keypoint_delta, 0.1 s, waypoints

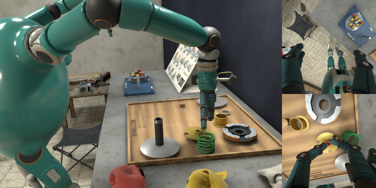R 182 351 743, 0 100 0, -19 0 -98, 54, tips 0 -13 146, 12 11 146, -12 103 128. L -223 157 1469, 0 100 0, 66 0 -75, 126, tips 0 75 145, 12 -74 147, -12 -74 147. Base. Camera 441, -2 34 94, 100 7 0

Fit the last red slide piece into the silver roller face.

R479499549498500497503500505t500501500i500499499m500500501 L500500500 B500500500
